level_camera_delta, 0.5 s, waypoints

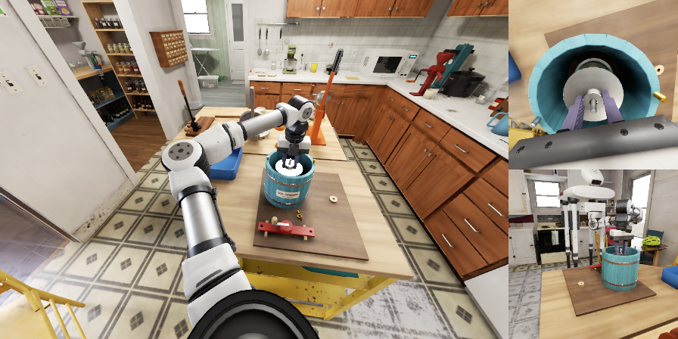R 139 425 515, 0 100 1, 99 0 -14, 32. Base. Camera 597, 0 66 75, 100 0 0

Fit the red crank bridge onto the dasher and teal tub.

R500499500500500500518 B500500500
